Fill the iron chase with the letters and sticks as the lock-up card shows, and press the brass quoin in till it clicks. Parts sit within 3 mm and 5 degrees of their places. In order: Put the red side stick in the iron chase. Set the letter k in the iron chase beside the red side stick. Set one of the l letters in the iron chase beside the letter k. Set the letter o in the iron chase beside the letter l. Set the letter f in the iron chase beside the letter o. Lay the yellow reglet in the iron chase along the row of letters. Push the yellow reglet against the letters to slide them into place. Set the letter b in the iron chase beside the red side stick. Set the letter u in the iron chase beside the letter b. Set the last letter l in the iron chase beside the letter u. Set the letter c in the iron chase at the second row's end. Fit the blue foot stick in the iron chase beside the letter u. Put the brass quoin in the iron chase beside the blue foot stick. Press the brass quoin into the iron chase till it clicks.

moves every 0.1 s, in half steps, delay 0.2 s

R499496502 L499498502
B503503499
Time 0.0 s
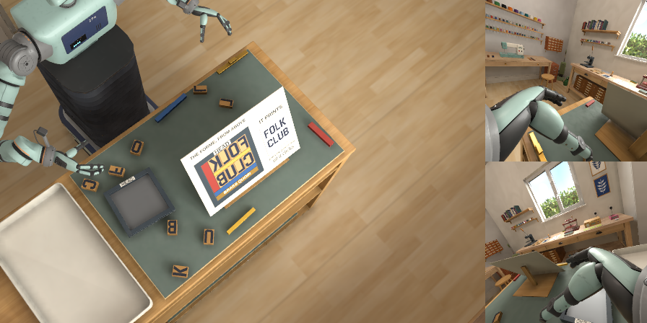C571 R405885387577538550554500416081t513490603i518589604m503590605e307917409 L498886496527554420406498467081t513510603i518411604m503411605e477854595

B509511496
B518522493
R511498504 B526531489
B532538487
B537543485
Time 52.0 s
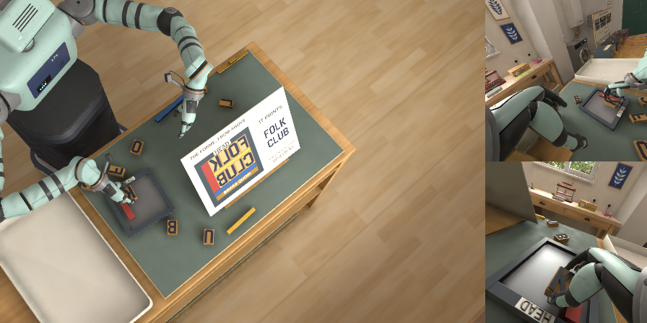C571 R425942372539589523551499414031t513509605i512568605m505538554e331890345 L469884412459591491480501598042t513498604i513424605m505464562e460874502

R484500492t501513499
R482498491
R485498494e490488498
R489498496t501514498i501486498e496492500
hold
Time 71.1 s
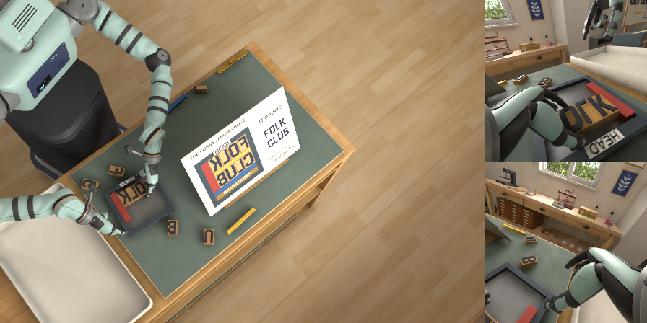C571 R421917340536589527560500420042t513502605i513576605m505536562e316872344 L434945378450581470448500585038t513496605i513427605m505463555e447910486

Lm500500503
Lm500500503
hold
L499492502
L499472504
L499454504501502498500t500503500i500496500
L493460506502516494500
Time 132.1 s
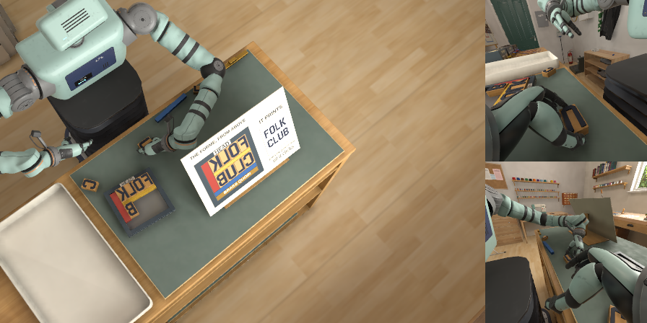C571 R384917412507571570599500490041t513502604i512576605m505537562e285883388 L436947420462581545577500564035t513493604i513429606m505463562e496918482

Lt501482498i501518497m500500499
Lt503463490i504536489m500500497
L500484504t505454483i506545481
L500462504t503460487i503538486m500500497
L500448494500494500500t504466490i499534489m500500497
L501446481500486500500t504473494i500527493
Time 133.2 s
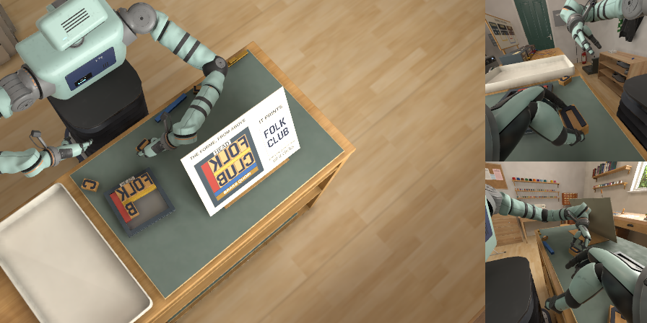C571 R384917412507571570599500490041t513502604i512576605m505537562e285883388 L436934411454581537562500579030t514490605i512432605m505463556e498911479

L502490428498444499500t499495500i500505500m500499500e491498484
L502496428498444499500t499493500i500507500m500500501
L502502428498442499500t500488499i500511499
L500508427498442499500t501482497i501518497
L500510427498444499500t502477496i503522496m500500499
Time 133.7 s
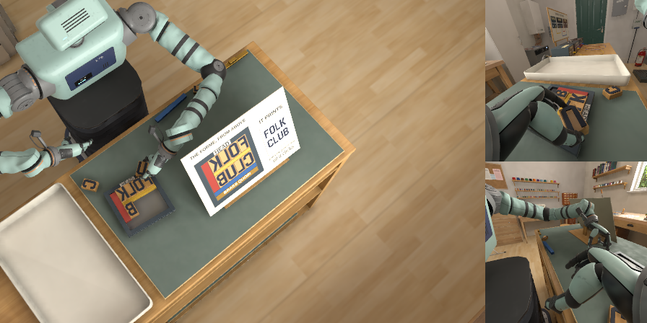C571 R384917412507571570599500490041t513502604i512576605m505537562e285883388 L437931389442581509514499599031t513491605i513432605m505463554e496908474

L498514431498446499500t502479496i503521496m500499499
L499516435496448499500t501483497i502517497m500499498
L499518446496454499500t501487498i501514498
L499514459498464499500t500489499i500511499
L499508474498478499500t500491499i500509499
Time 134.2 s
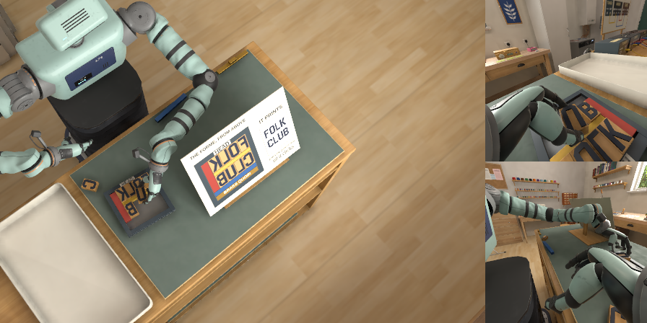C571 R384917412507571570599500490041t513502604i512576605m505537562e285883388 L437935368445581479463499593030t513490604i513432605m505462554e488909464

L499502491498490499500t500493500i500507500
Lm500500501
hold
L501496503t501488499i501512499
Lt501482498i502517497
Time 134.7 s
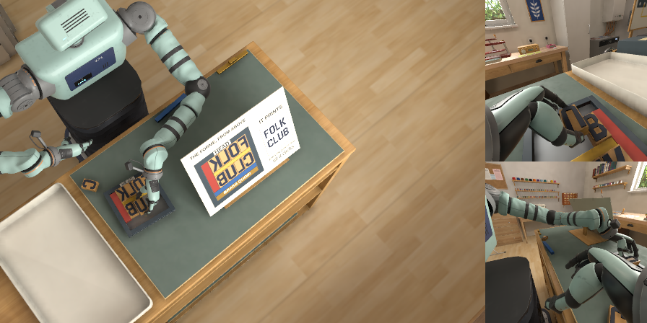C571 R384917412507571570599500490041t513502604i512576605m505537562e285883388 L437937361450581469447500585031t512491605i512432606m505462553e483911460

Lt501478497i502521496
Lt501479496i502520496m500500499
Lt501483498i501515498
L501504503t501489499i501510499
L501518503t501491499i501508499
L501526503t500493499i501507499m500500501
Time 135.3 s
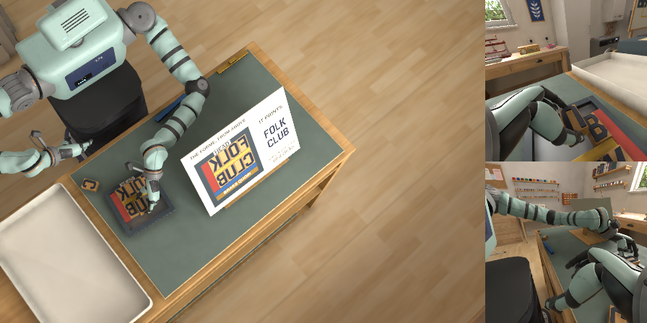C571 R384917412507571570599500490041t513502604i512576605m505537562e285883388 L437937361450581469447500585030t512490605i512433606m505462553e483911460

L501524503t500492499i501508499
L497518501499500497500t500488499i501512499
L494510500t501485498i501514498
L494502498m500500499
L497500501
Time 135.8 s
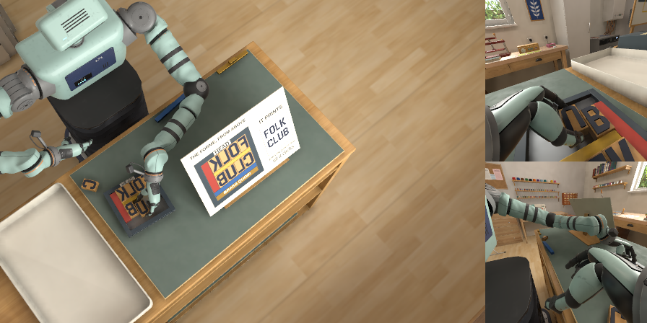C571 R384917412507571570599500490041t513502604i512576605m505537562e285883388 L437944360450581469447500585031t512491604i513432605m505462554e481915460

Lt501493500i501507500
Lt500501500i501500500m500500501
L499498502i501499500m500500501
Lt500502500i500499500
Lt500502500i500498500
Lt500503500i500497500
Lt500503500i500497500
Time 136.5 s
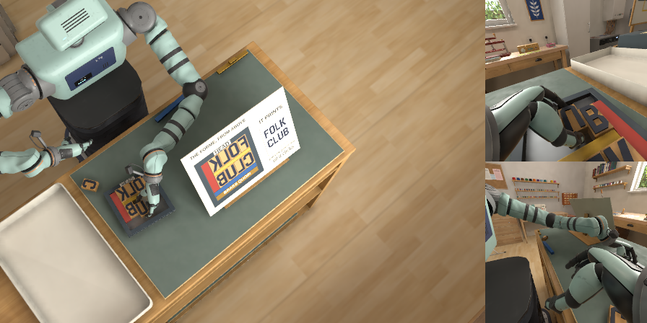C571 R384917412507571570599500490041t513502604i512576605m505537562e285883388 L436945360451581469447500585034t512493604i513430605m505462554e480915460

Lt500502500i500497500m500501503
Lm500501505
Lm500501506
L502494501509500505500m500500505
L503486499524500516500m500500504
L500484504526500516500
L495490513514500509500
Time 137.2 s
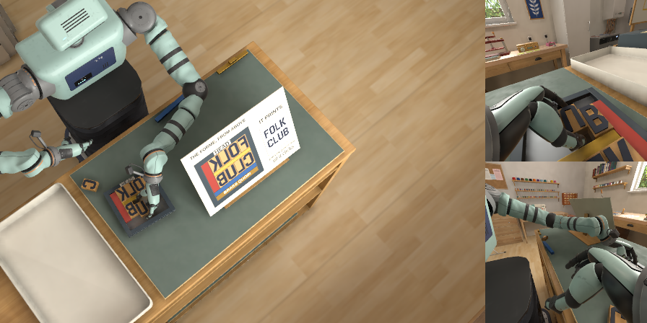C571 R384917412507571570599500490041t513502604i512576605m505537562e285883388 L436945360449581471447497585038t512495604i513426605m505463560e480914459

L490494520
L490496522
L491496518
hold
hold
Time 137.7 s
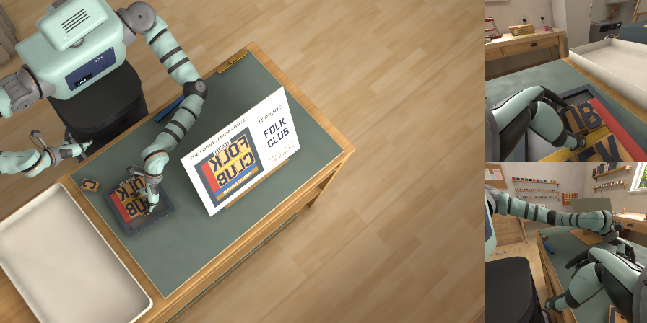C571 R384917412507571570599500490041t513502604i512576605m505537562e285883388 L434943363443580481448483584038t512496604i513426605m505463562e481911458

hold
hold
L499472504
L502452507501502498500t501504500i500497500
L516458532500518494500
L528474560502536490500t500503500
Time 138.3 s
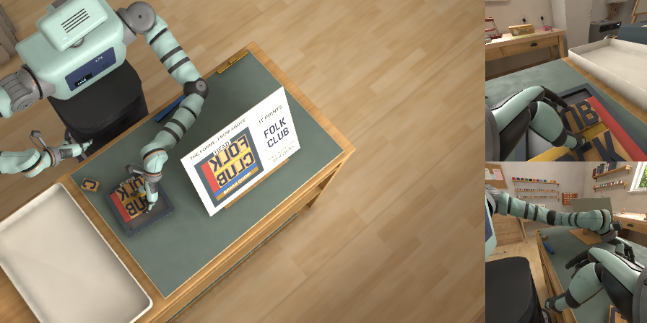C571 R384917412507571570599500490041t513502604i512576605m505537562e285883388 L434941364443580481448483584038t512495604i513426605m505463562e482910458

L537480583502548488500
L544480594501554485500
L545480596500558483500
L542482597500560483500
L541486599498558484500
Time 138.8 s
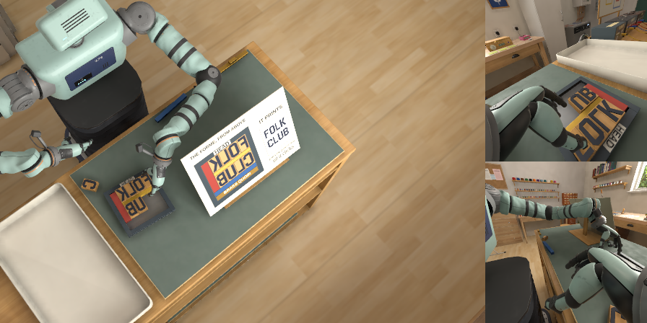C571 R385917412507571570599500490041t513502604i512576605m505537562e285883388 L442933381448586500477486596043t513498604i513423605m505463562e494905469

L543488600497558486500
L543490602495560485500
L543492602492560486500
L543496602492558488500
L542498604492558488500e515502574
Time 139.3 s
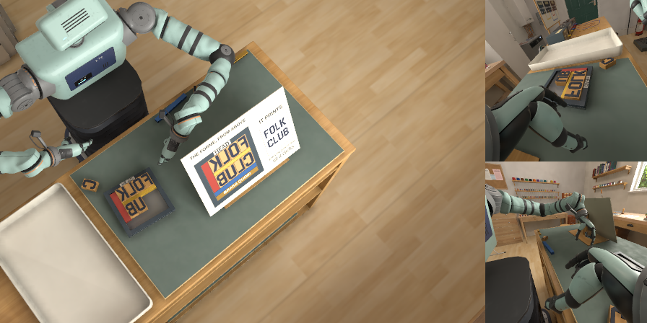C571 R384917412507571571599500490041t513502604i512576605m505537562e285883388 L454930408468593519529491595043t512498604i513423605m505463562e504902488

L542502604491558490500
L544506604488558491500
L544508604488558493500
L545512607488558493500
L545514607487558495500
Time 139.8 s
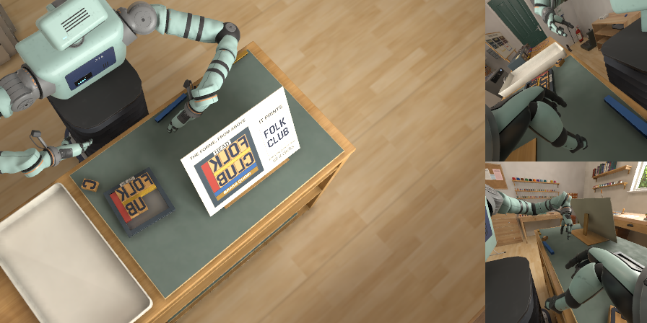C571 R385917412507571571599500490041t513502604i512576605m505537562e285883388 L466931436490598519573495568043t512498604i513423605m505463562e508902511

L544516604485558499500
L541516599487556499500e483488577
L540514592487550499500
L532512574491540501500
L522510555496530500500
